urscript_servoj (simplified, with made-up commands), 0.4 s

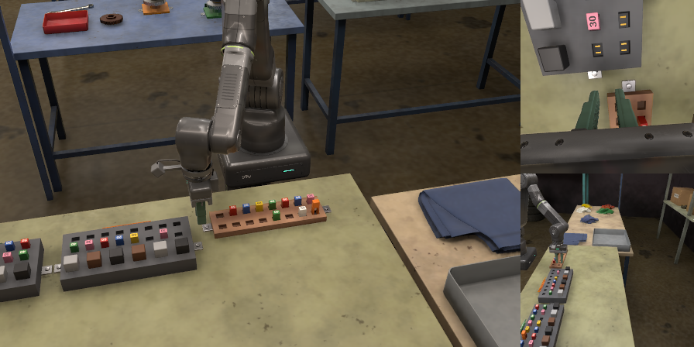R joints 23 35 95 0 51 67, 446 -240 81, -1 0 -100, -100 1 1, 21. Torso joints 510. Base. Camera 1478 -339 971, -78 18 -60, 23 97 0
servoj([0.4088, 0.6039, 1.6569, -0.0064, 0.8840, 1.1735])
rq_move(207)
set_torso([0.510])
set_base([0.000, 0.000, 0.0000])

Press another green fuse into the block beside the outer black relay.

servoj([0.1871, 0.5181, 1.8109, -0.0005, 0.8177, 1.3914])
